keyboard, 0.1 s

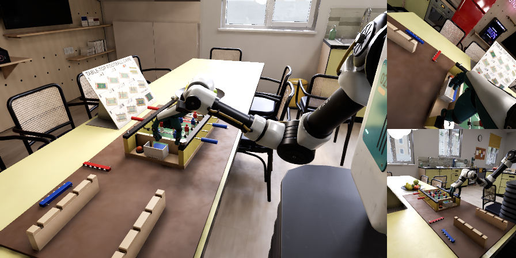R -87 416 758, -4 100 2, -92 -5 39, 55, tips 15 12 124, 24 82 125, 6 82 125, -10 40 66, -21 39 59. Base. Camera 1286, 0 45 90, 100 0 0

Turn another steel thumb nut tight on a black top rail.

> d3 w6
